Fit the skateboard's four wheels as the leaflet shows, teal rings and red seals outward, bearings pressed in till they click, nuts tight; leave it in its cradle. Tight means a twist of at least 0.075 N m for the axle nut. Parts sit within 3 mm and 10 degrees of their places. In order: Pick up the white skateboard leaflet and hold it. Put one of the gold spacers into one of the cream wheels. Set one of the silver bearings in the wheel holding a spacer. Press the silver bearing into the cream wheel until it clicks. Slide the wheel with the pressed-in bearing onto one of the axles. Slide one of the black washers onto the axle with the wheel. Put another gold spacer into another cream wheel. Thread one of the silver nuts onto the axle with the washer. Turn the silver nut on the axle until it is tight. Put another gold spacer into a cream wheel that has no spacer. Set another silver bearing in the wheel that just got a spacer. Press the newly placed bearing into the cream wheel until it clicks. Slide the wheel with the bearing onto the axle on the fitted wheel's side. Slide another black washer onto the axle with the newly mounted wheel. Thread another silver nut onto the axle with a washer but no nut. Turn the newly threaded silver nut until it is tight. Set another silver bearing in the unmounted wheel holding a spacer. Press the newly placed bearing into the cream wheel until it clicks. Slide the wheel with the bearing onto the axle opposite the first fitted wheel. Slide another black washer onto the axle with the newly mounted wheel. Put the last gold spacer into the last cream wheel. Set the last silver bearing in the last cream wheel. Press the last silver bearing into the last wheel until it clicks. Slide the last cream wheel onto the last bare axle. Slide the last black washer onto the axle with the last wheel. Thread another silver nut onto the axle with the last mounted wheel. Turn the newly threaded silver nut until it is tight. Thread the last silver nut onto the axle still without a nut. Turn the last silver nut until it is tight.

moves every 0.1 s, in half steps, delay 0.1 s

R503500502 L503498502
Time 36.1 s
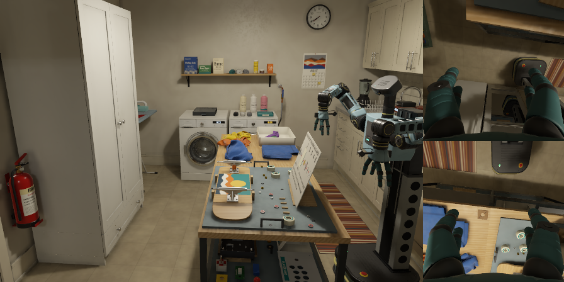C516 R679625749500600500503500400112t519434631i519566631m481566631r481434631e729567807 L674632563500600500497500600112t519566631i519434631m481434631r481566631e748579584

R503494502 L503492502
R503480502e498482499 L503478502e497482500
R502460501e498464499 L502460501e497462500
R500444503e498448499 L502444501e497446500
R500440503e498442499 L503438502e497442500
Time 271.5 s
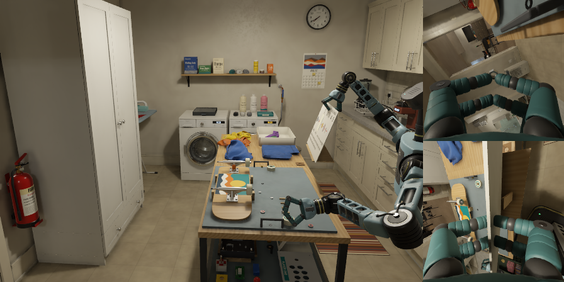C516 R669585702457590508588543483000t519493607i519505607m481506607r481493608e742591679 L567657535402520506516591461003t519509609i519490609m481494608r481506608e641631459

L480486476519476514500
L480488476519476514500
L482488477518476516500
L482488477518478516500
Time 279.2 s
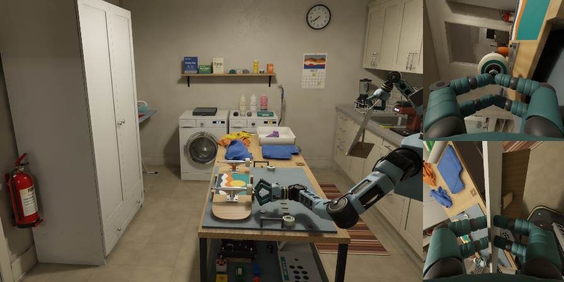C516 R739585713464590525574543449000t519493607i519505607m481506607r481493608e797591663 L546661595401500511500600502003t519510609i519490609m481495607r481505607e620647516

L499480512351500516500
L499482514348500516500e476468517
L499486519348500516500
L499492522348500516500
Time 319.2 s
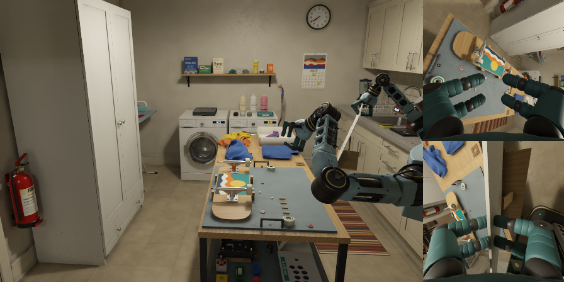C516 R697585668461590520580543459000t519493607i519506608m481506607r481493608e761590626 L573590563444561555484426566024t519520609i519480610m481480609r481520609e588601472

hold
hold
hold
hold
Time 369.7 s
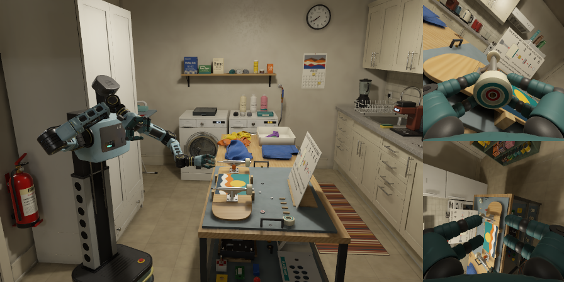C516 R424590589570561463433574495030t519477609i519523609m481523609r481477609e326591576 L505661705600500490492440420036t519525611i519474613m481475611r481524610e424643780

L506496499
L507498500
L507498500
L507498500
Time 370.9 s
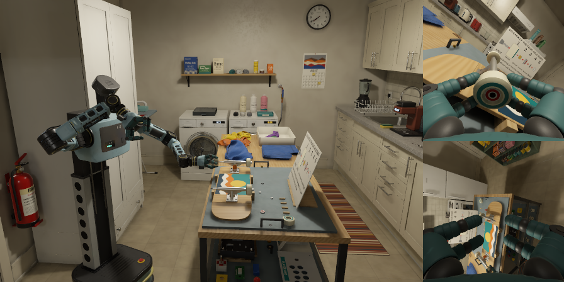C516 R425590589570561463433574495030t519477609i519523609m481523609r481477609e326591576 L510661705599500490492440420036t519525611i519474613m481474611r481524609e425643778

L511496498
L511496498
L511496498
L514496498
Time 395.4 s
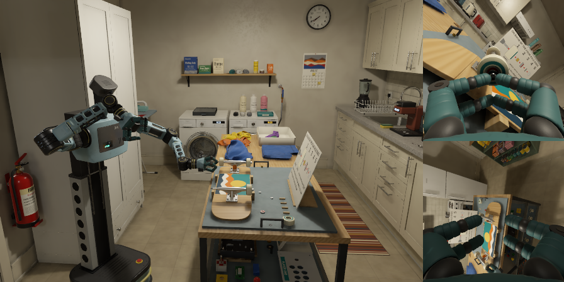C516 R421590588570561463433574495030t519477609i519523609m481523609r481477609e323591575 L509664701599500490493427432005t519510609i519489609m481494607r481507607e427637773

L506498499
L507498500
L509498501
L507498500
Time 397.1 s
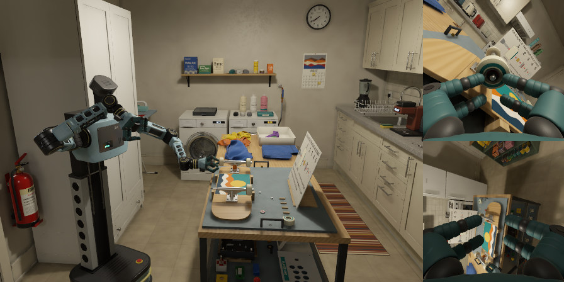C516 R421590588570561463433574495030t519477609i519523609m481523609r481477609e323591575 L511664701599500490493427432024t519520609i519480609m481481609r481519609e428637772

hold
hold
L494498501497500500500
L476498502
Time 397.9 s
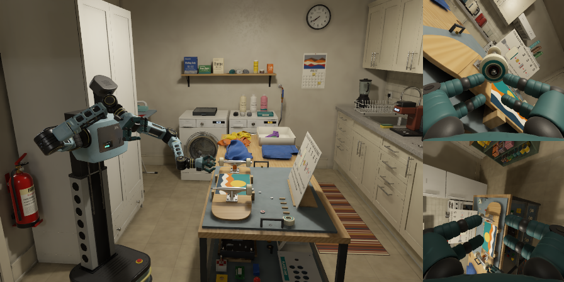C516 R421590588570561463433574495030t519477609i519523609m481523609r481477609e323591575 L506664702600502491496421439024t519520609i519480609m481480609r481520609e426637775

L483478530413484531500
L488476531407484534500
L488476533405484535500
L488476533405484535500
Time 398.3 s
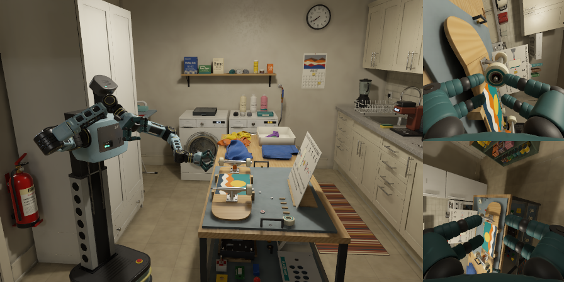C516 R421590588570561463433574495030t519477609i519523609m481523609r481477609e323591575 L503661707598517494516403483025t519520609i519480609m481480609r481520609e425634780

L488474533405484535500
L488474533405484535500
L488476533405484535500
L488476533405484535500
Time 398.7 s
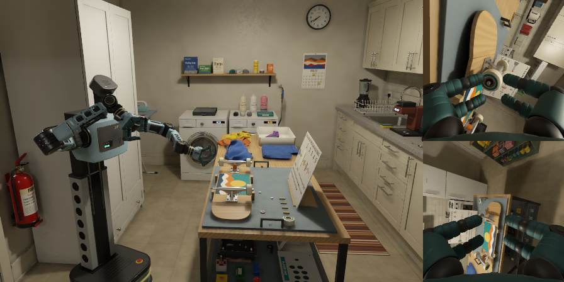C516 R421590588570561463433574495030t519477609i519523609m481523609r481477609e323591575 L501657713594533489535414537025t519520609i519480609m481480609r481520609e421630788

L488478533407484534500
L489480532409476533500
L489484529414468534500
L491488526420454536500
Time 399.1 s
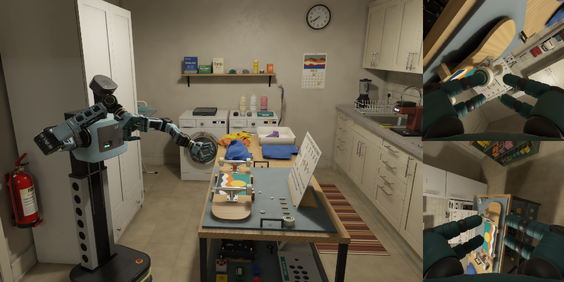C516 R421590588570561463433574495030t519477609i519523609m481523609r481477609e323591575 L500654718588544479540458581025t519520609i519480609m481480609r481520609e416620797

L492492521426444538500
L493494520430436539500
L492496519432434540500e514514483
L492496519435432539500e517510483
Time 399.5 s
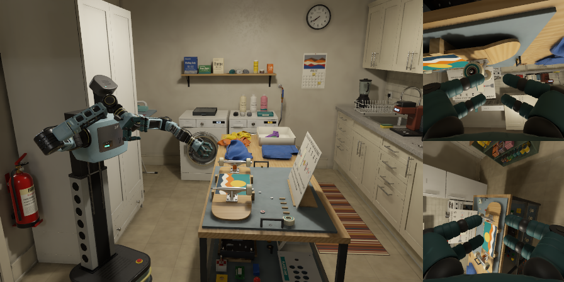C516 R421590588570561463433574495030t519477609i519523609m481523609r481477609e323591575 L499653722583553486518498598025t519520609i519480609m481480609r481520609e416620797

L493496520435434539500e515506486
L493496520435434539500
L493496520434434541500
L494498523434432541500
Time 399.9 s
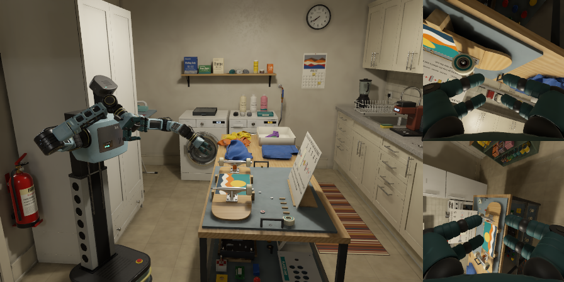C516 R421590588570561463433574495030t519477609i519523609m481523609r481477609e323591575 L498653725573568493478534591025t519520609i519480609m481480609r481520609e418621795

L494496523434432541500
L494498523435434539500
L494496523435434539500
L494498523433434538500
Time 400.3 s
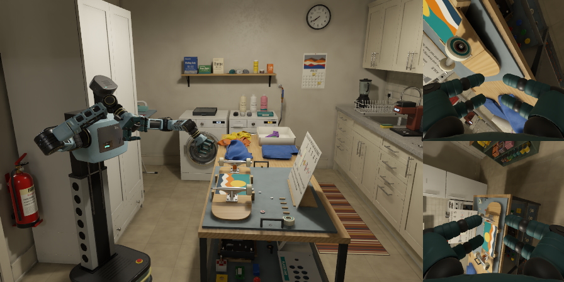C516 R421590588570561463433574495030t519477609i519523609m481523609r481477609e323591575 L496653729557581489434554552025t519520609i519480609m481480609r481520609e418621794

L494498523435432539500
L494500523438430539500
L493502520445426539500
L496508516458420538500
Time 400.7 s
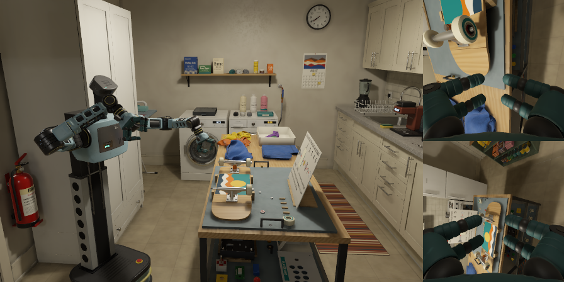C516 R421590588570561463433574495030t519477609i519523609m481523609r481477609e323591575 L496654732545587479411546502025t519520609i519480609m481480609r481520609e417620796

L496514512472414539500
L496520509481410540500
L497522508488408541500
L496522509490406542500
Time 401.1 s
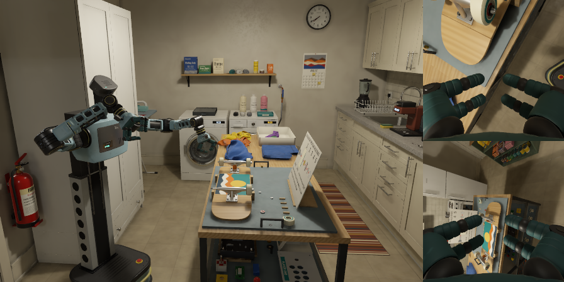C516 R422590588570561463433574495030t519477609i519523609m481523609r481477609e324591575 L495656734534592484413525458025t519520609i519480609m481480609r481520609e419623793

L496520509490406542500
L496522509490408542500
L497522510490410542500
L497520510491414540500
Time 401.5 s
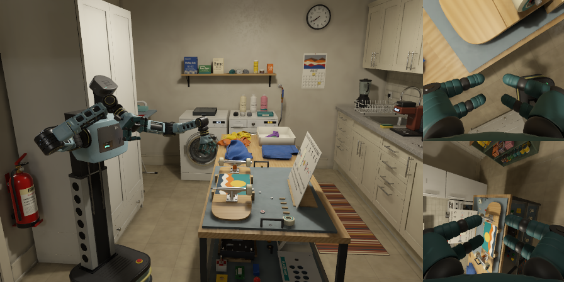C516 R421590588570561463433574495030t519477609i519523609m481523609r481477609e323591575 L495660736517598491443503418025t519520609i519480609m481480609r481520609e425628784

L499518509491422536500
L497514508493438527500
L496510505496456519500
L496504505497474510500
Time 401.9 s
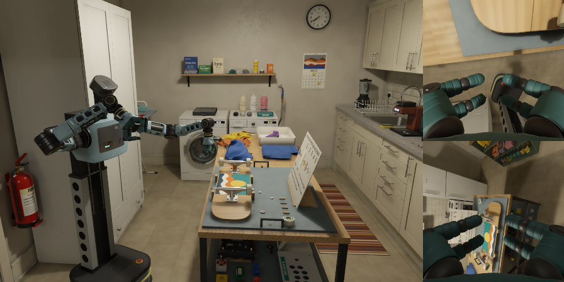C516 R422590588570561463433574495030t519477609i519523609m481523609r481477609e323591575 L494664737500599490485490402025t519520609i519480609m481480609r481520609e429630777

hold
L497500500
hold
hold
hold
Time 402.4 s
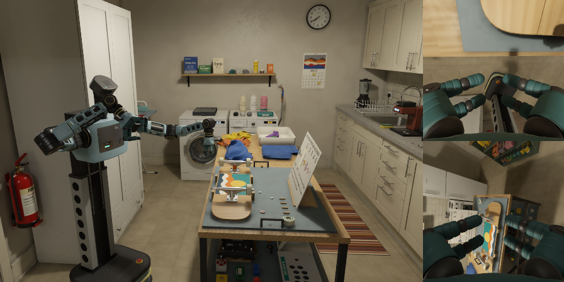C516 R421590588570561463433574495030t519477609i519523609m481523609r481477609e323591575 L494664737499599489491489401025t519520609i519480609m481480609r481520609e429631776

B502501500
B508504500
B517507499
B526511499
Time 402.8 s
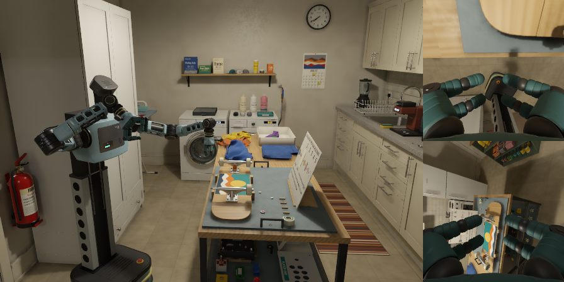C516 R424589588570561463433574495030t519477609i519523609m481523609r481477609e327591575 L497663737499599489490489401025t519520609i519480609m481480609r481520609e432631776

B535515499
B542519499
B549522498
B553524498
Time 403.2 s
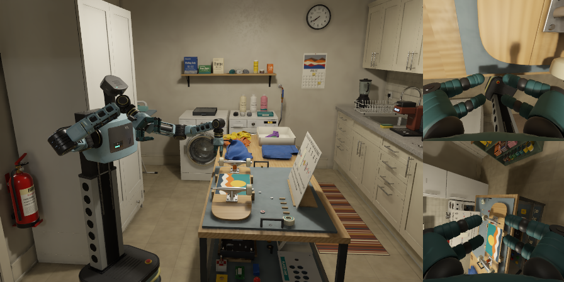C516 R442590586570561463433574495030t519477609i519523609m481523609r481477609e344591574 L516664735499599489490489401025t519520609i519480609m481480609r481520609e451631774

B557525498
B558525499
B559525498
B557525498
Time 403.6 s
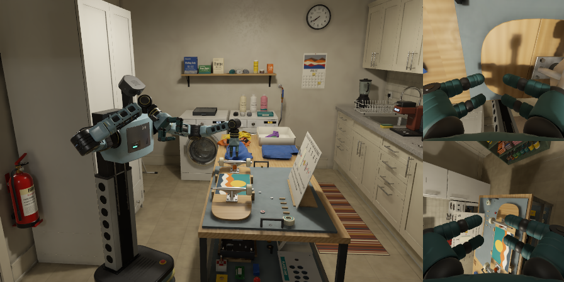C516 R465590584569561462433574495030t519477609i519523609m481523609r481477609e363591572 L538664733499599489490489401025t519520609i519480609m481480609r481520609e470631772

B555524498
B550522499
B544520499
R493498500 B537517499
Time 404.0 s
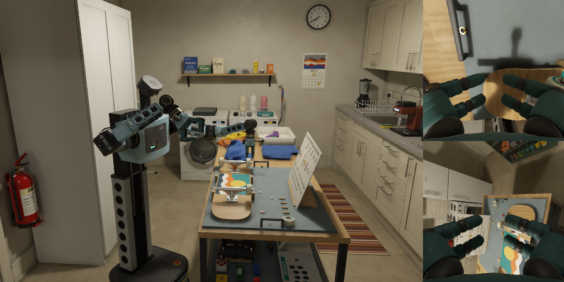C516 R490590582569561462432574496030t519477609i519523609m481523609r481477609e391591570 L565664730498599489489489401025t519520609i519480609m481480609r481520609e500631769

B530513499
B521509499
B511505500
hold
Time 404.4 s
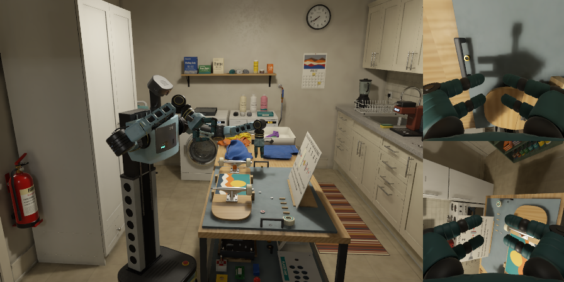C516 R500590580569561462432574496030t519477609i519523609m481523609r481477609e400591569 L575664728498599489489489401025t519520609i519480609m481480609r481520609e509631769

hold
hold
hold
hold
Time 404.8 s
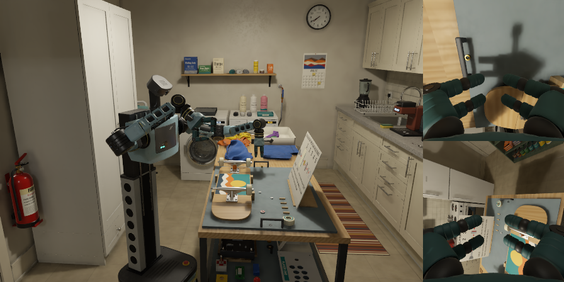C516 R499589581569561462433574496030t519477609i519523609m481523609r481477609e401591569 L574664729499599489489489401025t519520609i519480609m481480609r481520609e510631769

hold
hold
hold
hold
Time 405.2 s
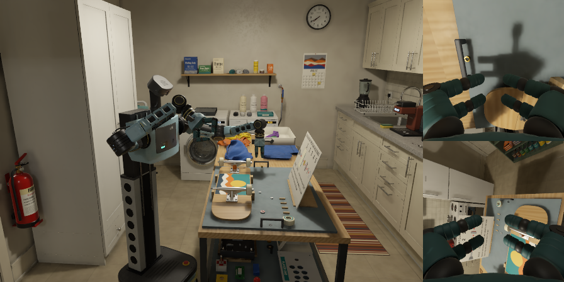C516 R500590581569561462433574496030t519477609i519523609m481523609r481477609e401591569 L575664728499599489489489401025t519520609i519480609m481480609r481520609e510631768

hold
hold
L501514498
L504528495501498498500
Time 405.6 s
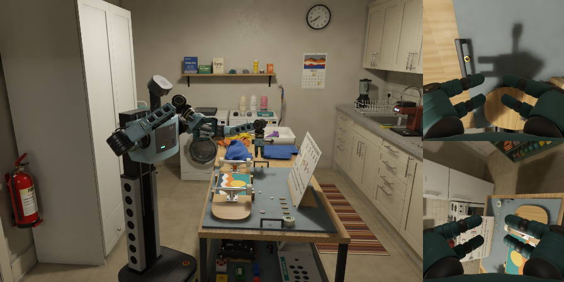C516 R500590580569561462433574496030t519477609i519523609m481523609r481477609e401591569 L575664728499599489489489401025t519520609i519480609m481480609r481520609e510631768

L505540494
L506538495
L504526498
hold
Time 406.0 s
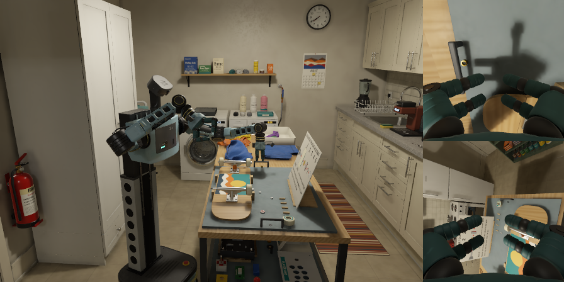C516 R500590581569561462433574496030t519477609i519523609m481523609r481477609e401591569 L576670727499599490490490401025t519520609i519480609m481480609r481520609e510633767

hold
hold
hold
L499500519
L501502540
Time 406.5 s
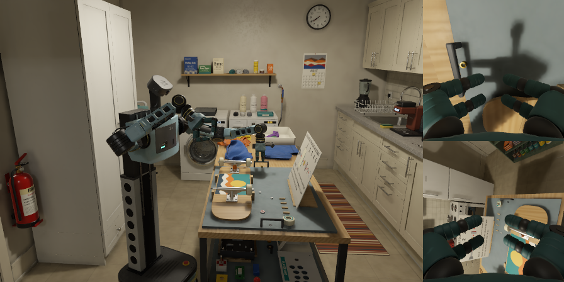C516 R500590581569561462433574496030t519477609i519523609m481523609r481477609e401591569 L576671728499599490490490401025t519520609i519480609m481480609r481520609e510633767

L504504567
L506506581500498500500
L505518572
L501530553
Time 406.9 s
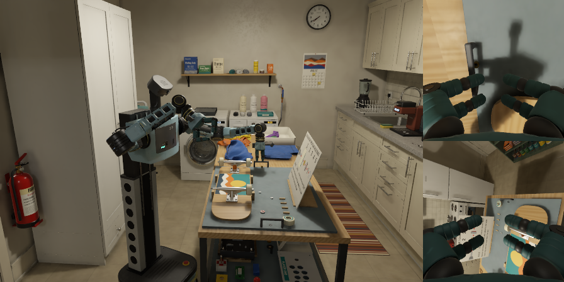C516 R500590581569561462433574496030t519477609i519523609m481523609r481477609e401591569 L577672738499599490490490401025t519520609i519480609m481480609r481520609e507632772

L500544527502500501500
L497552510
L497554500
L495550496
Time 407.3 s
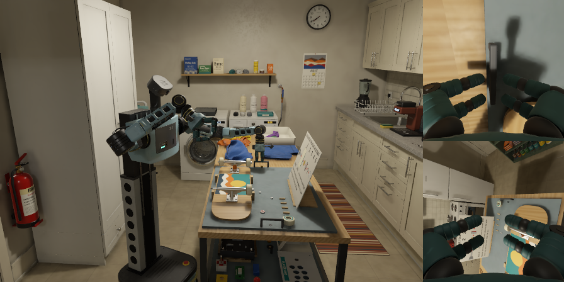C516 R500590581569561462433574496030t519477609i519523609m481523609r481477609e401591569 L578679743498599490490490401025t519520609i519480609m481480609r481520609e506633773

L497532498
hold
hold
hold
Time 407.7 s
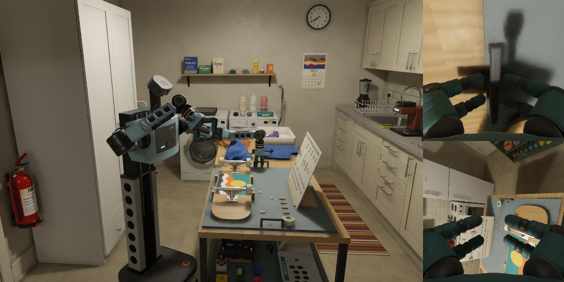C516 R500590581569561462433574496030t519477609i519523609m481523609r481477609e401591569 L578685742498600490490490401025t519520609i519480609m481480609r481520609e506635772

hold
hold
hold
L497498498
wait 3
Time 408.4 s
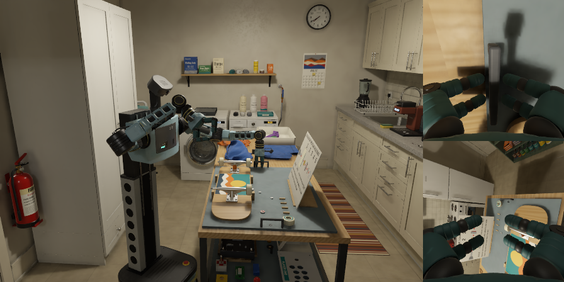C516 R500590581569561462433574496030t519477609i519523609m481523609r481477609e401591569 L577685742498600490490490401025t519520609i519480609m481480609r481520609e506635772

hold
Lt500495500i500505500m500505500r500495500
hold
L497498500t500495500i500505500
Lt500495500i500505500m500505500r500495500
Lt500495500i500505500m500505500r500495500
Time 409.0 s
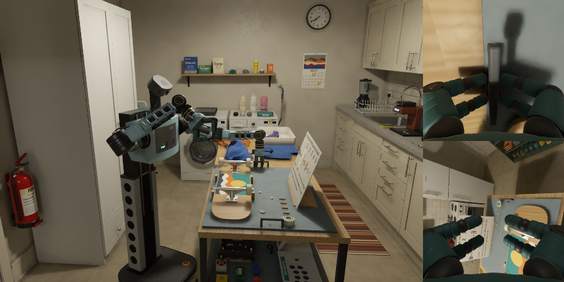C516 R500590581569561462433574496030t519477609i519523609m481523609r481477609e401591569 L577685742498600490490490401016t519516609i519484609m481485609r481516609e506635772

Lt500495500i500505500m500505500r500495500
Lt500495500i500505500m500505500r500495500
Lt500499500i500503500m500505500r500495500
Li500500499m500505500r500495500
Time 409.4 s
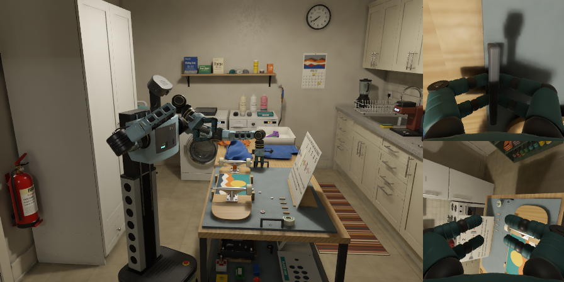C516 R500590581569561462433574496030t519477609i519523609m481523609r481477609e401591569 L577685742499600490490490401005t519510609i519489610m481490609r481510609e506635772

Lm500505500r500495500
Lt500498499i500503498m500501499r500499499
Lt500496498i500505497m500502497r500498497
Lm500502497
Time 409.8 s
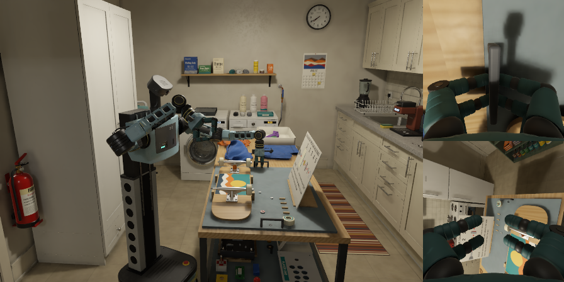C516 R500590581569561462433574496030t519477609i519523609m481523609r481477609e402591569 L577685742499600490490490401004t519510609i519490608m481493609r481507609e506635772

Li500505498m500503497
Lt500496498r500497498
Lt500496497i500506497m500504497
Lt500495497r500496497
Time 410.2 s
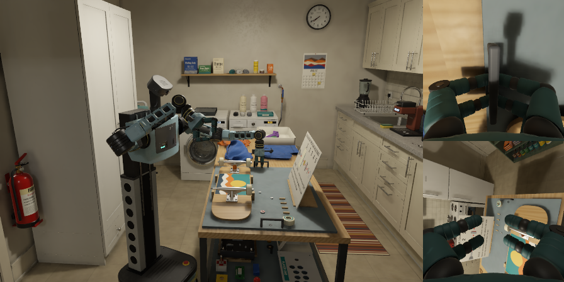C516 R500590581569561462433574496030t519477609i519523609m481523609r481477609e402591569 L577685742499600490490490401003t519510609i519490609m481494608r481506608e506635772

hold
L497498500
hold
hold
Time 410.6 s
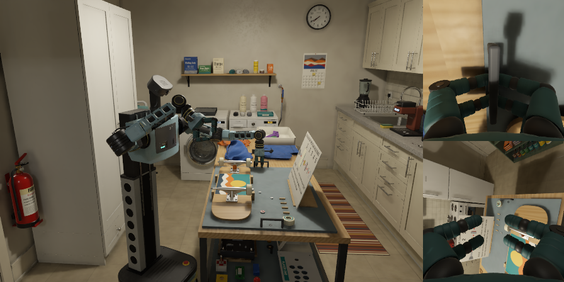C516 R500590581569561462433574496030t519477609i519523609m481523609r481477609e401591569 L577685742499600490490490401003t519509609i519490609m481494608r481506607e506635772

hold
L497496500
hold
hold
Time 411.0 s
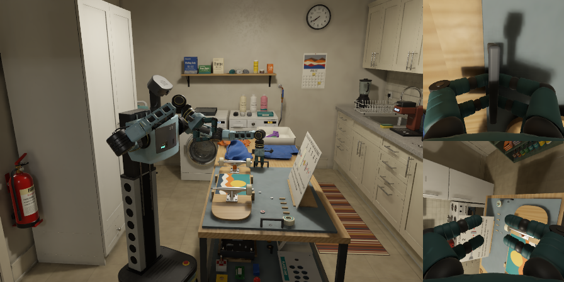C516 R500590581569561462433574496030t519477609i519523609m481523609r481477609e401591569 L577685742499600490490490401003t519509609i519490609m481494608r481506607e506635772

L497496500i500507496
L498496499
L501494498
L504494498
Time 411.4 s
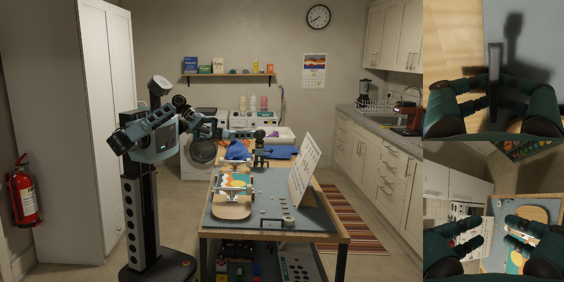C516 R500590581569561462433574496030t519477609i519523609m481523609r481477609e401591569 L578684742498600490490490401003t519509609i519490610m481494607r481506607e506635772

L507496497498500499500
L507498493496500499500t500497498i500506496m500502499r500498499
L505498489491500499500t500498499i500504497m500501500r500499500
L503498485487500501500
